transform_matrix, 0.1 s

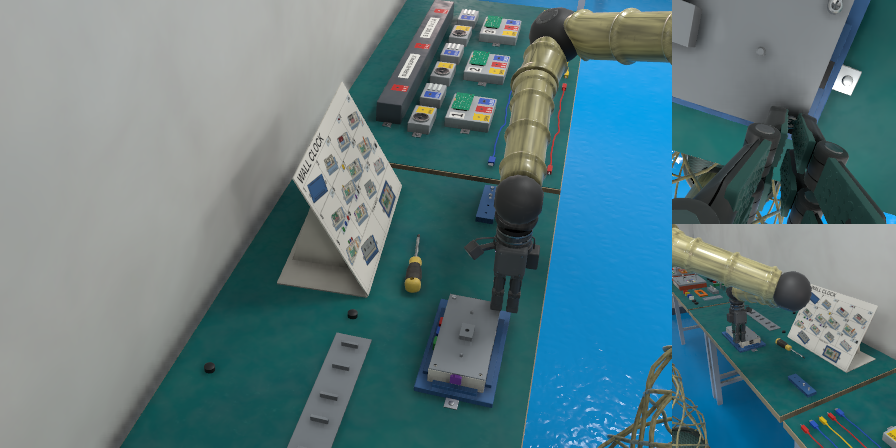R 462 -92 63, -2 0 -100, 0 -100 0, 8. Base. Camera 480 1161 1105, 20 -79 -58, -97 -25 0
matrix: 1.000 0.000 -0.018 0.462 0.000 -1.000 -0.003 -0.092 -0.018 0.003 -1.000 0.063; gripper: 0.008
base: 0.000 0.000 0.000

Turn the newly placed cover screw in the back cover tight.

matrix: 0.899 -0.438 -0.012 0.463 -0.438 -0.899 0.011 -0.084 -0.016 -0.005 -1.000 0.062; gripper: 0.000
